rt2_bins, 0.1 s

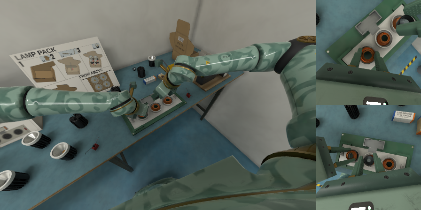R 506 -134 125, 42 34 -84, 63 -77 0, 29. L 482 -50 63, 40 -32 -86, -64 -77 -1, 36. Base. Camera 165 -25 498, 58 -20 -79, -33 -94 0

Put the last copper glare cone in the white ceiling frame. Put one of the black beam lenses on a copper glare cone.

0 128 128 128 128 128 128 202 128 128 128 128 128 128 184 128 128 128
